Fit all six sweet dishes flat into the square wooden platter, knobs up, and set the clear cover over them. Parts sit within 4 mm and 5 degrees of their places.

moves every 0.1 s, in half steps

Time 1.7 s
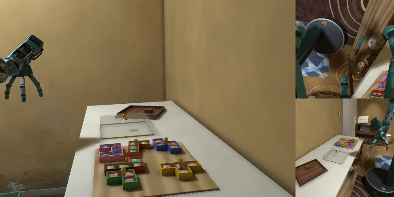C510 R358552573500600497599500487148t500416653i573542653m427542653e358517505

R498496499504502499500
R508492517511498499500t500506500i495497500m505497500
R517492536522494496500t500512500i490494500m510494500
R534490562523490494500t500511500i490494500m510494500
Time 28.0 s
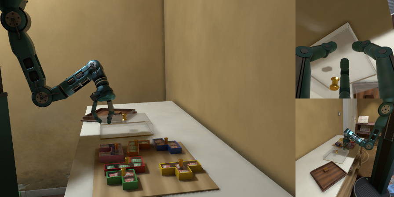C510 R451581568500600501443499582034t500474652i522513653m479512652e381552572

R544500371498570501500
R544500369496570499500
R542500369496570499500
R544500371498568499500
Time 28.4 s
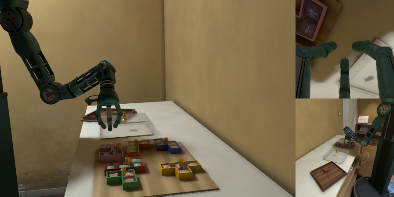C510 R459581541500600501489499599034t500474652i522513653m478512652e394548566

R542500377498566499500
R539500382498564501500
R532500399498554501500
R526502418498544499500
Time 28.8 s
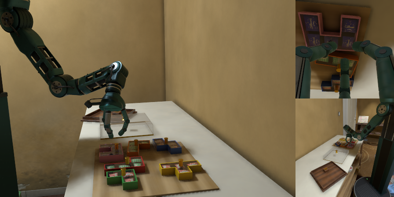C510 R466582519499600500531500595034t500474652i522513653m478512652e409539555

R518512445499530498500
R511518468498518499500
R504514487
R501506496500502500500
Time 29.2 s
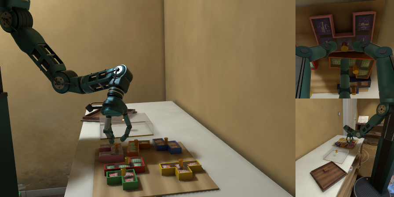C510 R468584512500600500542500591034t500474652i522513653m478512652e414534550

hold
hold
R504508501499500498500t500503500i497498500m502499500
R504520501t500505500i495497500m504498500
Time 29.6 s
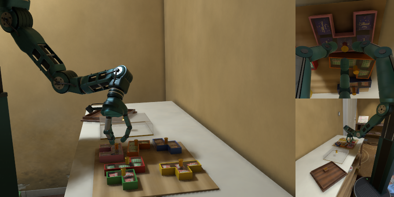C510 R469586512501600500542500591031t500476652i521512653m479512652e414534550

R503528503
R501526502500498500500t500505500i495497500m504497500
R500520500t500505500i495497500m504497500
R500512500t500505500i495497500m504497500
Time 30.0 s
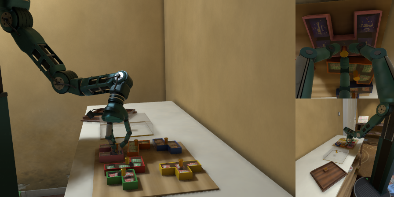C510 R469591512501600500541500591019t500482652i515508653m484509653e413534550

R498506499t500505500i495497500m505497500
Rt500505500i495497500m505497500
Rt500505500i495497500m505497500
R500500500t500499500i499499499m505497500
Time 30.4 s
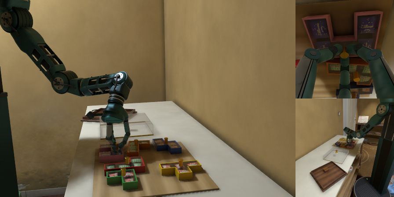C510 R469591512501600500541500591010t500486653i511506654m488507653e413534550

Rt500503498i495497497m504498498
Rt500509495i489493493m510494493
Rt500513493i484491490m514492490
Rt500510495i487492492m511494493
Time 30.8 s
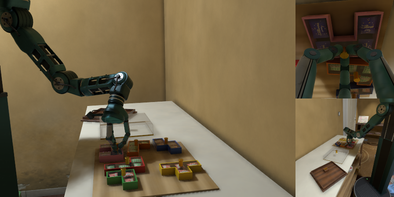C510 R469591512501600500541500591008t500487652i510506652m490506652e413534550

Rt500509496i488493493
hold
R500496500
R500482500
R499462502
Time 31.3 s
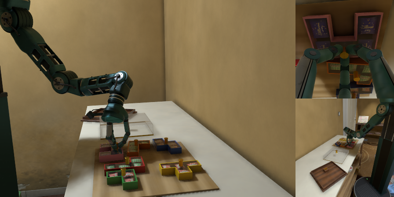C510 R469590512501600500541500591008t500487652i510506652m490506652e413534550

R499436512500494500500
R494418527500486500500
R487418559500472500500t500510495i487492492m511493493
R481432588500458500500t500511494i486491491m513492492
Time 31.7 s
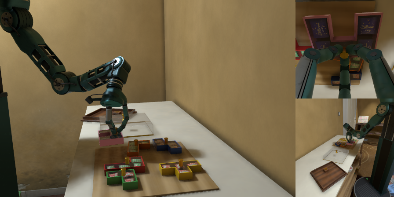C510 R468575518501600499532500595008t500487652i510506652m490506652e412536553

R478456612499446502500t500513494i484490490m514491491
R475478620499440502500i484489490m515491491
R474492624501438502500i484489490
R474498624502436501500i484489490
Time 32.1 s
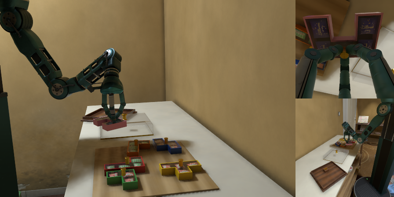C510 R463568542501600499491501600007t500487652i510506652m490506652e404543565

R476502624502436501500
R476502624500438500500
R476500624500438500500
R474500624501438502500t500513493i484489489m515491490
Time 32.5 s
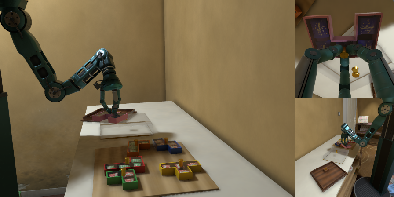C510 R459569568501600499448501586007t500487652i510506653m490506652e395547574

R474502624501438502500i484489489m515491490
R476500624502438501500i484489489
R474500624502438501500i484489489
R474500624502438501500i484489490m515491491
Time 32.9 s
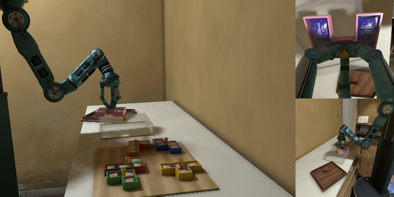C510 R454569594500600499416501554007t500487652i510506652m490506652e389548581

R476502624502438501500i484489490m515491491
R476500624502438501500i484489490m515491491
R476500624502438501500i484489489
R476500624502438501500i484489489m515491490
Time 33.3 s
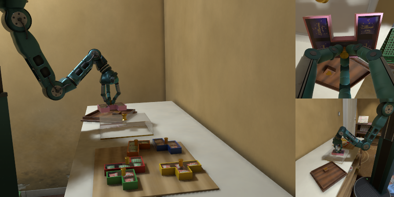C510 R449569620500600499401500512007t500487652i510506653m490506652e388547589

R476500624502438501500i484489489m515491490
R476500624502440501500i484489489m515491490
R478502625502440501500i484489490m515491491
R479506623502440501500i484489490m515491491
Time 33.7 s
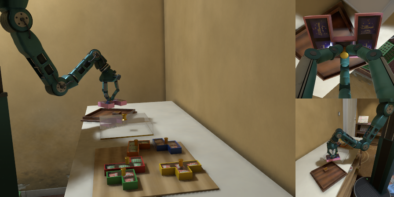C510 R444569646500600499405500469007t500487652i510506653m490506652e389544599

R480522611502444501500i484489490m515491491
R481536592502454501500i484489489m515490490
R487548565502468501500i484489489m515490490
R495552540504480499500i484489489m515490490
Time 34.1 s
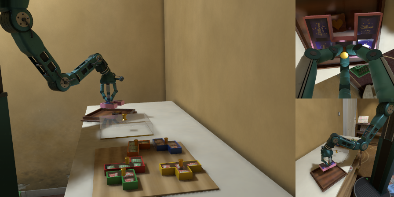C510 R440576666500600498421499439007t500487652i510506653m490506652e389540606

R499546518504490499500i484489489m515490490
R500534506i485489489m515490490
R500518500i485488489m515490490
R501506498500500500500i485488490m515490491
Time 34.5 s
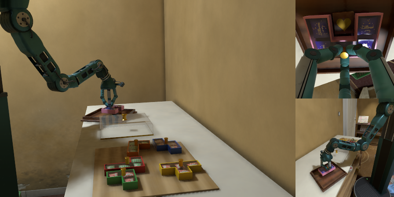C510 R440583668500600500424500435007t500487652i510506652m490506652e388541605

Ri485488490m514490491
Ri485488490m514490491
Ri485488489m515490490
R501502498501498496500i485488489m515490490
R501502498500496494500i485488490m514490491
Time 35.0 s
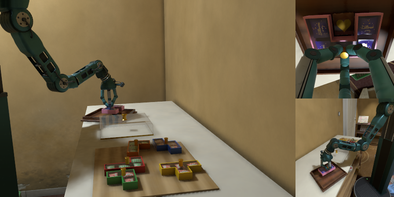C510 R440584668502600500425502434007t500487652i510506652m490506652e388541605

Ri485488490m514490491
R500500500i485488490m514490491
Ri485488490m514490491
Ri485488490m514490491
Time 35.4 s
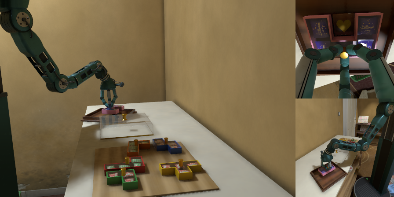C510 R440584668503600500425502434007t500487652i510506653m490506652e387542604

Ri485488490m514490491
R500500500i485488490m514490491
R498502499i485488490m514490491
R500510500i485488490m514490491
R500516500498500499500i485488490m514490491
R500520500i485488490m514490491
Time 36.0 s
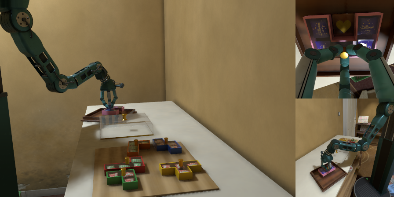C510 R440586668503600499425502434007t500487652i510506653m490506652e387542604

R498520499i485488490m514490491
R500520500i485488490m514490491
R500516500i485488490m514490491
Ri485488490m514490491
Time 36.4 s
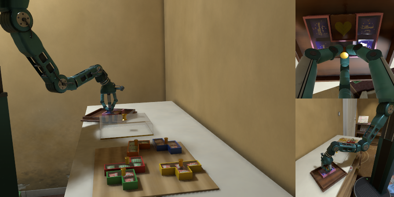C510 R440590668503600499425502434007t500487652i510506653m490506652e387542604

Ri485488490m514490491
Ri485488490m514490491
Ri485488490m514490491
R500502500t500510495i489490493m511492493
Rt500503499i496497498m504497498
Rt500499500i501500500m499500500
Rt500499500i501501500m499501500
Rt500498500i502501500m498501500
Rt500498500i502501500m498501500
Rt500494500i507504500m495503500
Rt500488499i512507499m488507500
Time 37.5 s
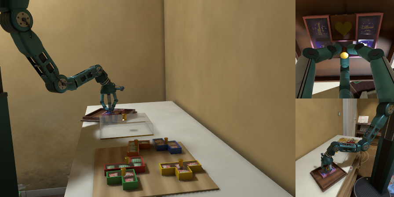C510 R440590668503600499425502434014t500483652i513507652m487507652e387542604

Rt500487499i513508499m487507500
Ri508505500m488507501
Rt500499501i502501501m491505501
R500500500t500503501i498499501m499501501
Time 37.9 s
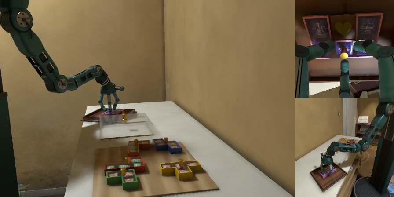C510 R440590668503600499425502434041t500471652i524514652m474515652e387542604

R500498500m503498501
R500482500t500503499i495497499m506496499
R500460500t500509497i488493495m513493495
R499430504502504501500t500501500i501500500m502499500
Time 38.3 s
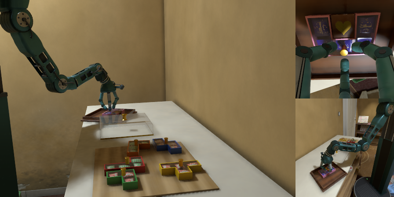C510 R440586668504600499425502434029t500477651i518511651m480512651e387542604

R493410508502508501500t500498501m498501501
R481394522502518501500
R468390537502530501500
R452400557506546502500i501500500
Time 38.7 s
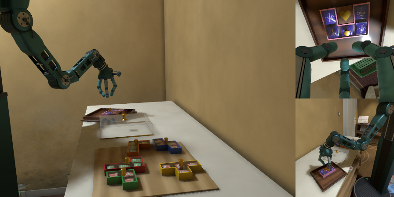C510 R437566672503600501417503444033t500475652i522513652m479512652e388537611

R440418570508560502500
R431446580508568502500
R428470583508570502500
R428490583510570503500
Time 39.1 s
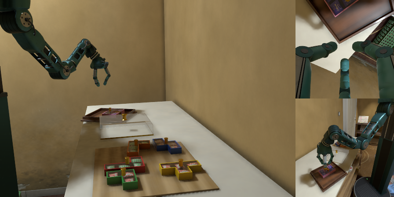C510 R423553688503600505401504487034t500475652i522513652m478513652e383526627

R433498579510568503500
R443500569509560505500
R452500557509550505500
R463504541507536504500
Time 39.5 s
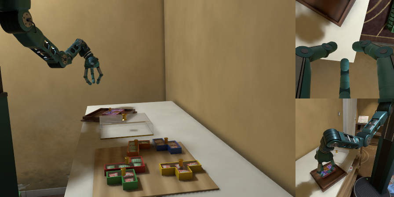C510 R411553703504599510405501530034t500475652i522513652m478513652e378512640

R475510528503526503500
R487508515502514501500
hold
hold
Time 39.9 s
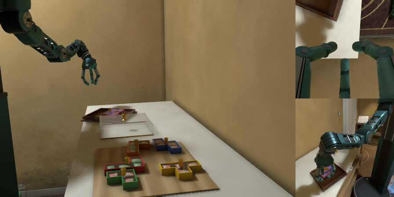C510 R408554707505599511409500541034t500475652i522513652m478513652e376507643

hold
B496500497
B484500487
B467501474
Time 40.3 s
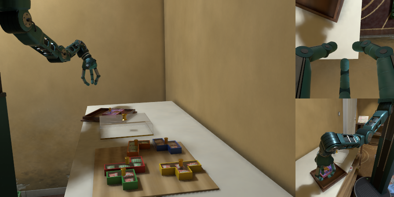C510 R409555705505599511409500542034t500475652i522513652m478513652e376507641

R498494491 B454502463
R498490487502500501500 B448502459
B451502462
B460501468
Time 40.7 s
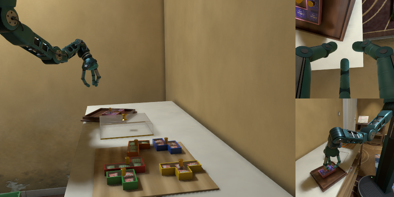C510 R414555682505599510415499552034t500475652i522513652m478513652e374509620

B477500483
R494492484 B492500493
R500498492 B501500492
B504500484
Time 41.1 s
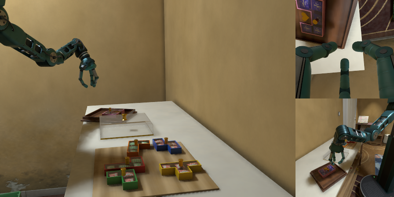C510 R414553673506599511417499555034t500475652i522513652m478513652e374511613

R512506495 B504500474
R513500485 B505500465
B506500456
R511498484 B507500448
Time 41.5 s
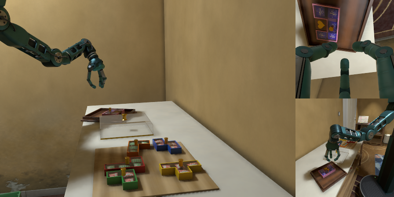C510 R429554666507599510422500563034t500475652i522513652m478513652e385511610

B507500441
B508500435
B509499429
R498500491 B509499424
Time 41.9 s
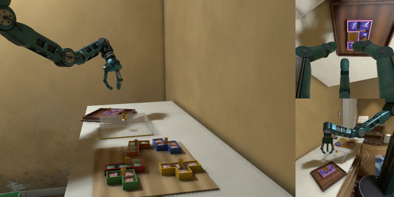C510 R457555648508599508435499576034t500475652i522513652m478513652e401511601

B510499420
R492496491 B510499417
B511499415
B511499415
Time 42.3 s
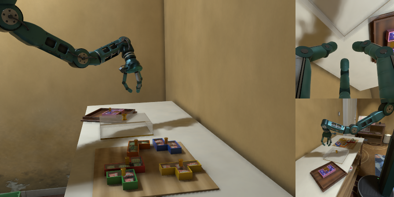C510 R486555617510599507455499589034t500475652i522513652m478513652e419511586

B511499415
B510499416
B509499417
R505504510 B510499420
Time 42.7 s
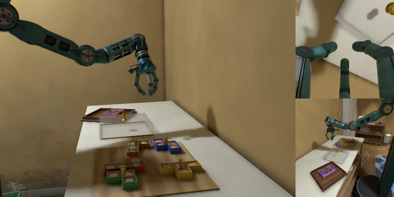C510 R502552581513599504478499598034t500475652i522513652m478513652e434508569

R519518506 B510499424
R519514499 B509499427
R502502494 B506499428
R487490496 B505499435
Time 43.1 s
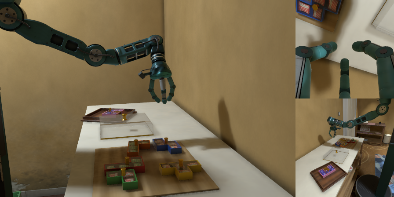C510 R517556548511599501498499600034t500475652i522513652m478513652e444507550

B504499444
B505499454
B505500464
R508506502 B505500474
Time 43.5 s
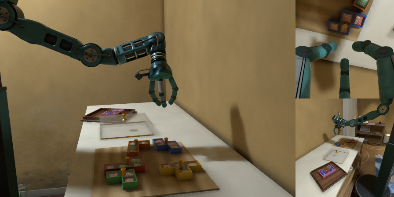C510 R516554525512599500512499599034t500475652i522513652m478513652e447507536

R502502501 B504500483
R495496503 B503500492
hold
R499498504
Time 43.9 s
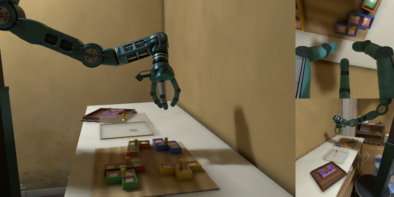C510 R517554519512599499516499599034t500475652i522513652m478513652e448507533

hold
hold
hold
hold
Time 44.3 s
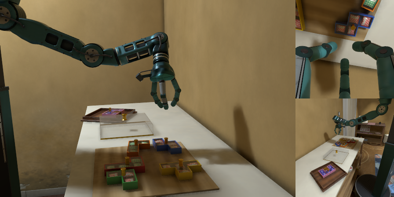C510 R517555520512599499515499599034t500475652i522513652m478513652e448507533

hold
hold
hold
hold
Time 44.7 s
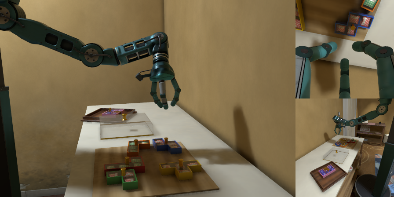C510 R517554520512599499515499599034t500475652i522513652m478513652e448507533

R500502500
R500510500e500510500
R500524500e500524500
R500538500e500538500
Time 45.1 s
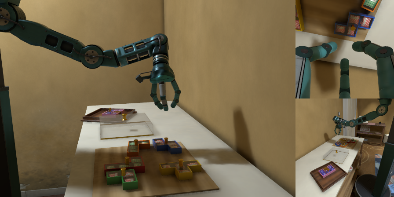C510 R517557520512599499515499599034t500475652i522513652m478513652e448509533

R500550500e498546499
R500554500e498548499
R500552500e498546499
R500544500e500544500
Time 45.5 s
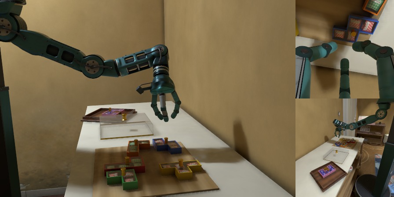C510 R517568520512599499515499599034t500475652i522513652m478513652e448519533

R498544499e500544500
R500542500e500542500
R501542498e500542500
R501540498e500542500
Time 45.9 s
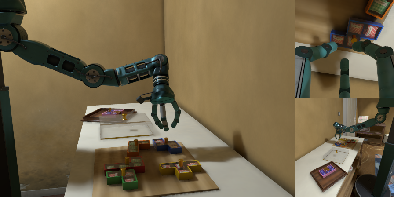C510 R517577520512599499515499599034t500475652i522513652m478513652e448527533

R500538500e500542500
R500534500e500542500
R500524500e502534501
hold
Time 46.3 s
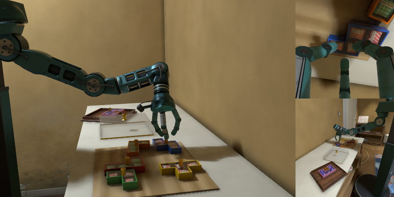C510 R517584520512599499515499599034t500475652i522513652m478513652e448536533

hold
hold
hold
hold
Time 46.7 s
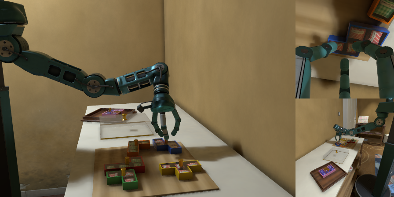C510 R517584520512599499515499599034t500475652i522513652m478513652e448536533

R498496514500498500500
R495492526500496500500
R494498529500496500500
R496508522500496500500
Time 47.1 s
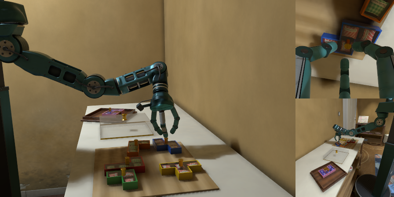C510 R516583524512599499513499599034t500475652i522513652m478513652e447537535

R499508512
hold
hold
hold
R501510498t500505500i496498500m504498500
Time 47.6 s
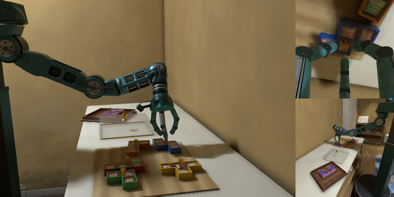C510 R516584525512599499512499599034t500475652i522513652m478513652e447538536

R501522498
R501528498502502501500t500505500
R500528500t500505500i496498500m504498500
R500520500t500505500i496498500m504498500
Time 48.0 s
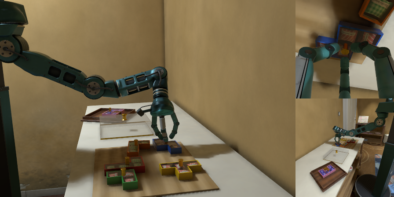C510 R517589525512599500513498599024t500481652i518510652m482510652e447538536

R498514499t500505500i496498500m504498500
R500506500t500505500i496498500m504498500
Rt500505500i496498500m504498500
Rt500505500i496498500m504498500
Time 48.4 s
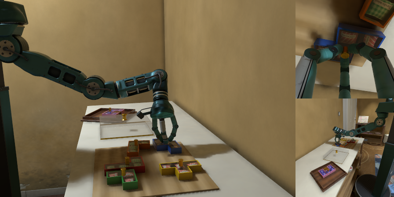C510 R516591525512599500513498599013t500487653i514508652m487508652e446539536

Rt500505500i496498500m504498500
Rt500501499i499499499m501499499
Rt500506497i493496496m507496496
Rt500510494i487492492m513492492
Rt500513493i484491490m516491490
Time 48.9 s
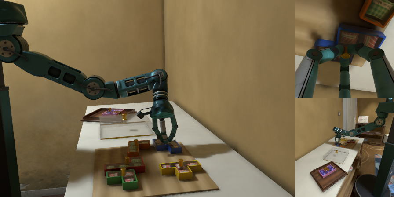C510 R517591525512599500513498599008t500489652i512507652m489507652e446539536

hold
hold
R500480500
R501458502500498500500
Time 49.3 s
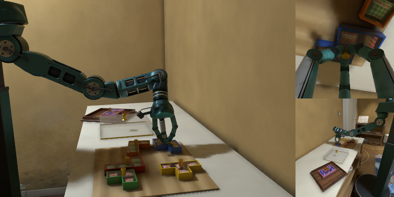C510 R516590525512599500513498599007t500490652i512507652m489506652e446538536

R503432511498494499500
R498416527498486501500
R488412557498472501500
R475426586497458503500
